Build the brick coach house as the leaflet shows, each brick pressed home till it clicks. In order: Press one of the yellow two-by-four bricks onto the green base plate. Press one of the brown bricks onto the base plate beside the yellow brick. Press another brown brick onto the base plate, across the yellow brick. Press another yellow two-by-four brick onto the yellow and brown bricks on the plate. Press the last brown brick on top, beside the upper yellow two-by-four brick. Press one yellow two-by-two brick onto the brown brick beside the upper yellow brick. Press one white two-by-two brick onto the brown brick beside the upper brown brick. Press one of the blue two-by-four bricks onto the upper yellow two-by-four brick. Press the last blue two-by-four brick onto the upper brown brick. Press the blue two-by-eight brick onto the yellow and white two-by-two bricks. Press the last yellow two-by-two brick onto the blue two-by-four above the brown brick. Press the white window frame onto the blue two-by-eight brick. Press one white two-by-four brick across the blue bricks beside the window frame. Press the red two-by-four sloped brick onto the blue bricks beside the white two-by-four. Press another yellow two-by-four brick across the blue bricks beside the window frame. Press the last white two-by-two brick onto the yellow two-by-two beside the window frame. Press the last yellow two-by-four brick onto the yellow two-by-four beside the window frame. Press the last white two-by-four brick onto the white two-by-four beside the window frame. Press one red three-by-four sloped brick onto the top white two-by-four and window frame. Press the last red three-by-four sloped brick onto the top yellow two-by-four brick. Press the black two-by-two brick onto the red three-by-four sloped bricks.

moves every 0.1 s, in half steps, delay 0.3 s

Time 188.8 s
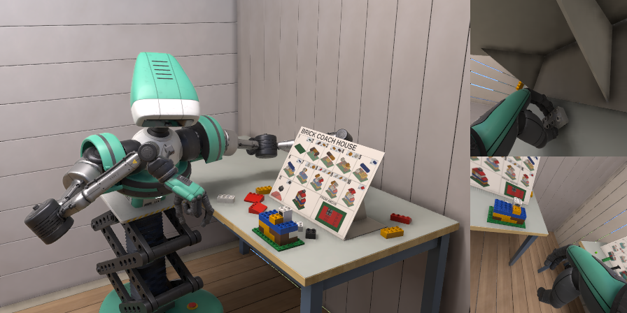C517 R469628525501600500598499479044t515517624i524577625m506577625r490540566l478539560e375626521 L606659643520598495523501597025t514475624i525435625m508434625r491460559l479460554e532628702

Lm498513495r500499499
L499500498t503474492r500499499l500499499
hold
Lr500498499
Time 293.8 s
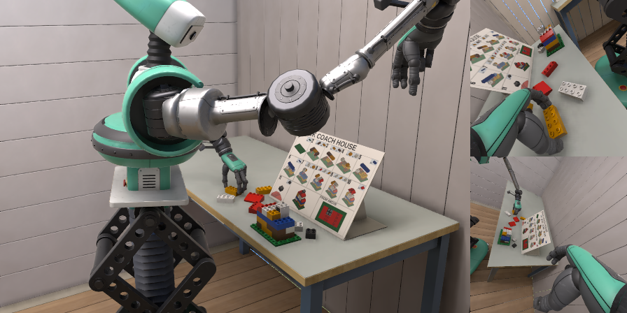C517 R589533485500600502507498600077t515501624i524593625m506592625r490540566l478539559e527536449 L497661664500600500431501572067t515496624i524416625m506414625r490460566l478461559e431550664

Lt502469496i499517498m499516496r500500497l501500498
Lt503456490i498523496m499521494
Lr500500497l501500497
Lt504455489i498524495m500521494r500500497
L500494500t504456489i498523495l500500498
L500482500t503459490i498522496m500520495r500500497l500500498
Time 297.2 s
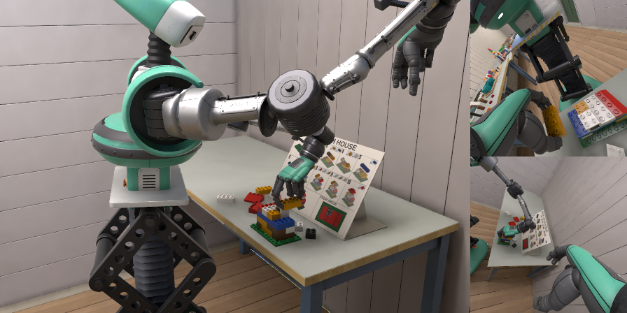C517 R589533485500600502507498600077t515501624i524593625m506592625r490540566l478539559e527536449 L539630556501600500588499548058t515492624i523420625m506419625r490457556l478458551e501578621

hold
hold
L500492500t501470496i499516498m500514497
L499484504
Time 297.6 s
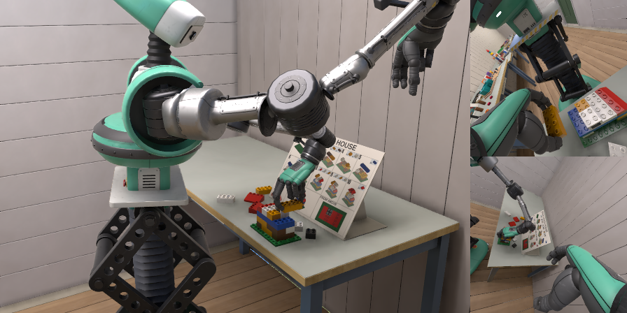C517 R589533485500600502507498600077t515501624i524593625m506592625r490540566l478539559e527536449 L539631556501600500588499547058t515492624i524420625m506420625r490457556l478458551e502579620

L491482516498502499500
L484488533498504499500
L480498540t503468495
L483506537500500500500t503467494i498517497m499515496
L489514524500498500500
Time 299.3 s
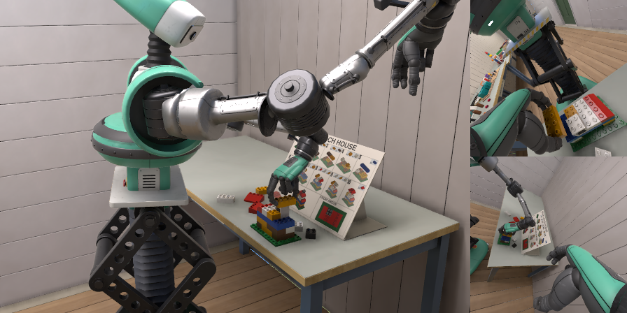C517 R589533485500600502507498600077t515501624i524593625m506592625r490540566l478539559e527536449 L536631564501600500589499546058t515493624i524420625m506420625r490457556l478458551e497579627

L498526501
L499530502
L499532502t502468495i498517497
L500532500
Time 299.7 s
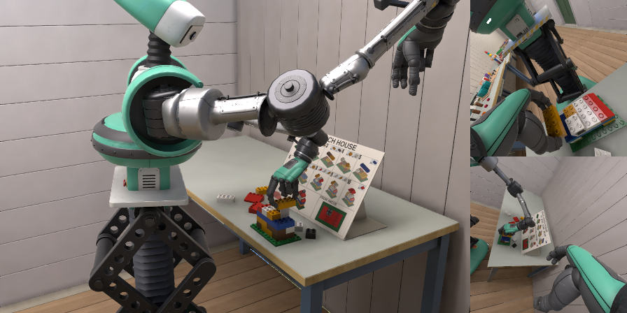C517 R589533485500600502507498600077t515501624i524593625m506592625r490540566l478539559e527536449 L535633564501600500588499547058t515492624i524420626m506420625r490457556l478458551e497579627

L499530502t502470496i498516497m500514497
L498530501
L497526503t502471496i499515498m500513497
L499516502
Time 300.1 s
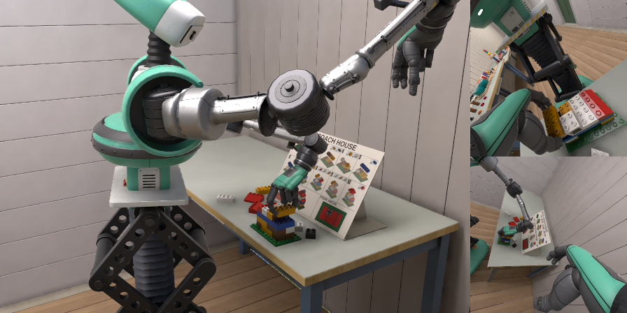C517 R589533485500600502507498600077t515501624i524593625m506592625r490540566l478539559e527536449 L535639564501600500588499547058t515493624i523420625m506420625r490457556l478458551e497581626

L499506502t502469496
L500504500t502468495i499516497m500514497
L500504500
L500504500
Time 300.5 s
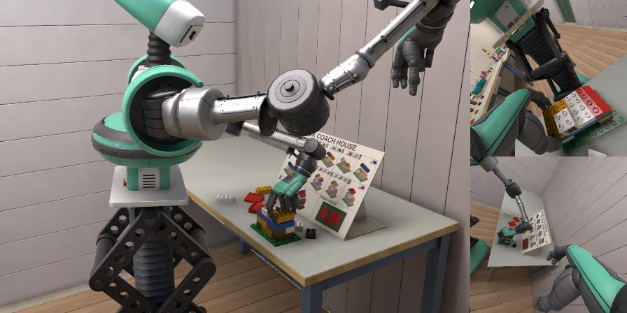C517 R589533485500600502507498600077t515501624i524593625m506592625r490540566l478539559e527536449 L535644565501600500588499547058t515493624i524420625m506420625r490457556l478458551e496583625

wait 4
L500506500
L500510500
L500514500
L499518502
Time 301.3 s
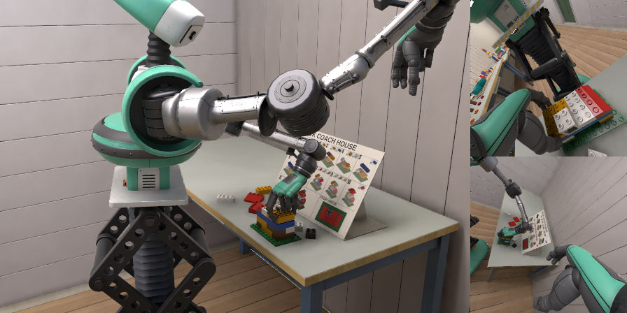C517 R589533485500600502507498600077t515501624i524593625m506592625r490540566l478539559e527536449 L535644565501600500588499547058t515493624i524420625m507420625r490457556l478458551e496583625

L499520502
L499524502
L499522502
hold
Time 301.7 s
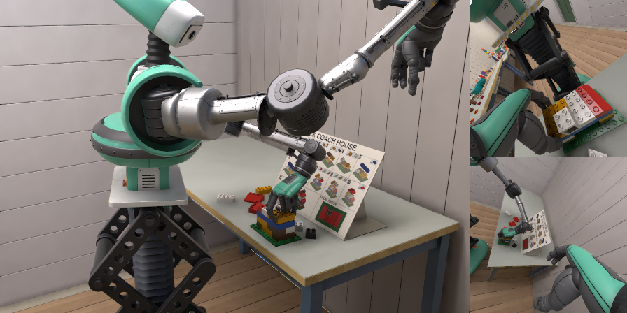C517 R589533485500600502507498600077t515501624i524593625m506592625r490540566l478539559e527536449 L535645565501600500588499547058t515493624i524420625m507420625r490457556l478458551e496583625

hold
L499508502t502475498i499512499m499511498
L499502502t500492500i500504500m500504500
L499500502t500501500i500499500m500499500
L499496502t500501500i500499500m500499500
L500482500t500501500i500498500m500498500
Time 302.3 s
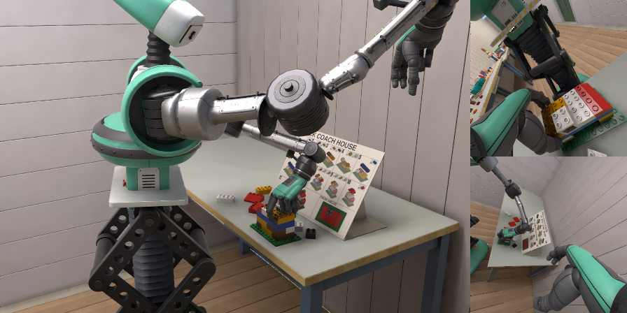C517 R589533485500600502507498600077t515501624i524593625m506592625r490540566l478539559e527536449 L535646565501600500588499547058t515493624i524421625m507420625r490457556l478458551e496584625

L501462498t500502500i500498500m500498500
L501440498t500504500i500493500m500493500r500501501l500501501
L500430500t500506500i500490500m500490500
L500440500t500503500r500502506l501502505e506476514
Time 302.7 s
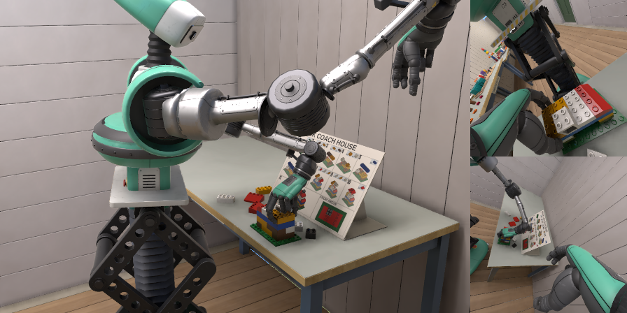C517 R589533485500600502507498600077t515501624i524593625m506592625r490540566l478539559e527536449 L535645565501600501588499547063t515496624i524418625m507418625r490457556l478458551e496583625

L500458500500500500500r500501504l501501504
L500480500t500498500r500500505l501502504
Lr500501505l501501503
hold
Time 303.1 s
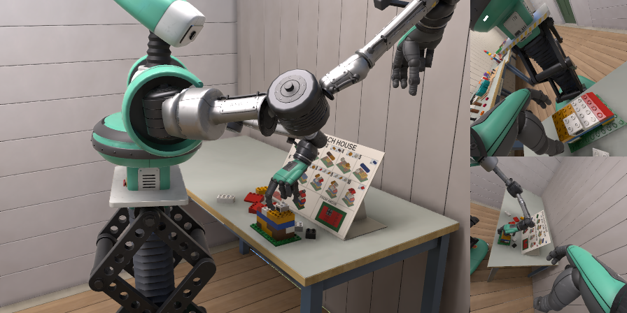C517 R589533485500600502507498600077t515501624i524593625m506592625r490540566l478539559e527536449 L535633565501600500588499547077t515501624i524409625m507409626r490458558l478460553e497579628

Ll500500502
Lr500500502
Ll500500501
hold
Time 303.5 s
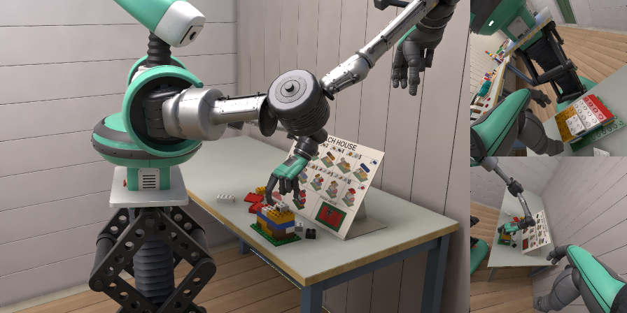C517 R589533485500600502507498600077t515501624i524593625m506592625r490540566l478539559e527536449 L535630565501600500588499547076t515499624i524408625m507408625r490460565l479461558e497578628

hold
L505506505t500494500i499506500m500505500
L510516509500502500500t500488500i499512500m500511500
L515524515t500488500i500513500m500512500
L517526515500502500500t500489500i500512500m500512500
L517526515500502500500t500490500i500512500m500512500
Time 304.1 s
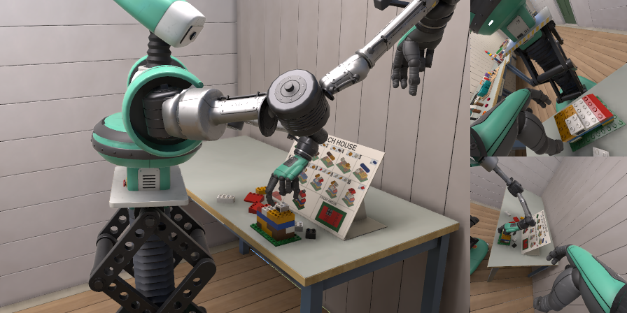C517 R589533485500600502507498600077t515501624i524593625m506592625r490540566l478539559e527536449 L536631565501600500588499547071t515496624i524411625m507410626r490460566l478461559e497578628

L513522512t500490500i500512500m500513500
L506514508t500491500i500512500m500513500
L501504502t500490500i500511500m500513500
L500500500t500490500i500505500m500506500
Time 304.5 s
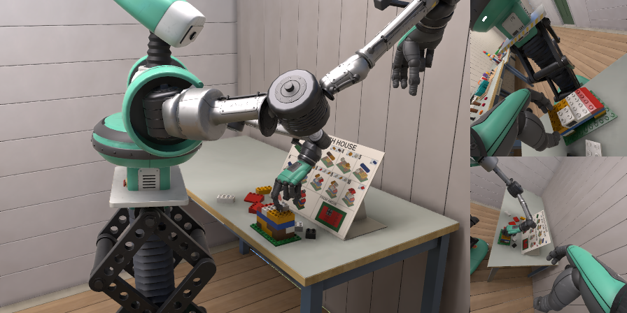C517 R589533485500600502507498600077t515501624i524593625m506592625r490540566l478539559e527536449 L540637568501600500589499545037t515480624i524429625m507428626r490460566l478461559e498579626

Lt500495500i500501500
Lt501491497i499506498m499506497r500500499
Lt502480493i498513496m499512495r500500497l501499498
Lt500497500i500502500m500501500r501500500l500500501
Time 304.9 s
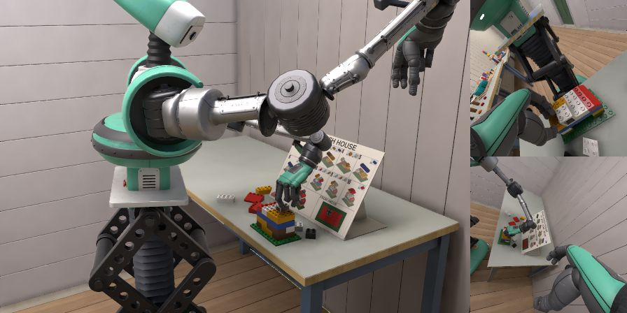C517 R589533485500600502507498600077t515501624i524593625m506592625r490540566l478539559e527536449 L540637569501600500589499545017t515470624i524439625m507439626r490460566l478461559e498580626

Lt500496499i501500500m500501500r500500499l500499500
L500502500t499509504i501494502m500494503r500500502l500500502
L500506500t500503501i500499500m500499500r500500501
L498510499t500505502i500498501m500497501r500500501
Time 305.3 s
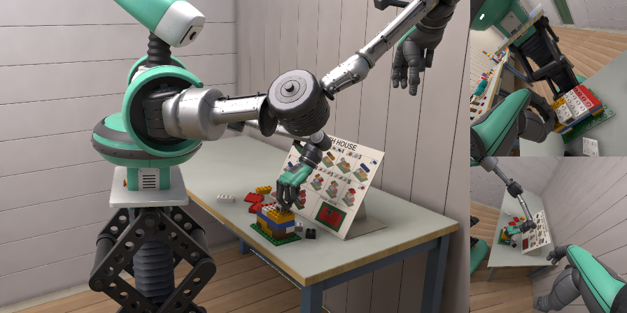C517 R589533485500600502507498600077t515501624i524593625m506592625r490540566l478539559e527536449 L540637569501600500589499545000t516460622i523445624m506445623r490460565l479461559e498580626

L498512499t500502501
L500514500i501498501
L500512500
L499512502
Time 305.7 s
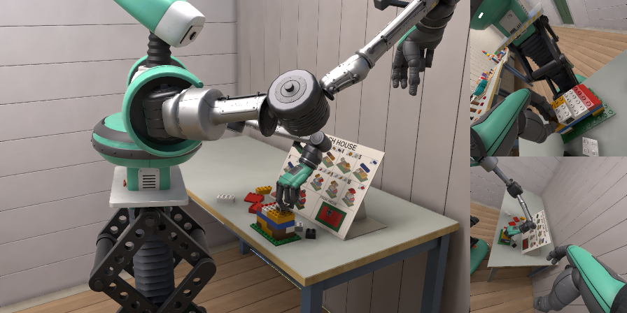C517 R589533485500600502507498600077t515501624i524593625m506592625r490540566l478539559e527536449 L540639569501600500589499545008t515465624i523442625m506442625r490460566l479461560e498580626

L499516502
L501520502500500500500i500498501
L501524502
L501526502i500496502
